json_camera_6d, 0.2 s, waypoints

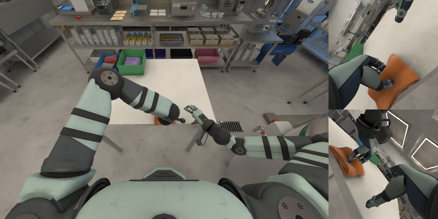R 143 36 622, -30 2 95, -40 -91 -11, 81, tips 12 -9 103, 18 87 105, 3 87 105, -10 88 102. L 13 33 675, -1 48 88, 6 88 -48, 32, tips 13 -17 104, 18 -61 105, 3 -62 105, -10 -57 103. Base. Head 0 56. Camera 1410, 0 -56 -83
{"right": {"position": [0.143, 0.036, 0.622], "rotation": [-0.865, 0.417, -0.279, -0.403, -0.909, -0.110], "gripper": 0.081, "thumb": [0.012, -0.009, 0.103], "index": [0.018, 0.087, 0.105], "middle": [0.003, 0.087, 0.105], "ring": [-0.010, 0.088, 0.102]}, "left": {"position": [0.013, 0.033, 0.675], "rotation": [0.998, -0.044, 0.034, 0.055, 0.876, -0.479], "gripper": 0.032, "thumb": [0.013, -0.017, 0.104], "index": [0.018, -0.061, 0.105], "middle": [0.003, -0.062, 0.105], "ring": [-0.010, -0.057, 0.103]}, "base": [0.000, 0.000, 0.000], "head": [0.000, 0.976]}

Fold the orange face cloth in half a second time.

{"right": {"position": [0.143, 0.036, 0.622], "rotation": [-0.865, 0.417, -0.279, -0.403, -0.909, -0.110], "gripper": 0.081, "thumb": [0.012, -0.009, 0.103], "index": [0.018, 0.087, 0.105], "middle": [0.003, 0.087, 0.105], "ring": [-0.010, 0.088, 0.102]}, "left": {"position": [0.013, 0.031, 0.675], "rotation": [0.998, -0.045, 0.034, 0.056, 0.892, -0.449], "gripper": 0.030, "thumb": [0.013, -0.019, 0.104], "index": [0.018, -0.060, 0.105], "middle": [0.003, -0.063, 0.105], "ring": [-0.010, -0.057, 0.102]}, "base": [0.000, 0.000, 0.000], "head": [0.000, 0.976]}
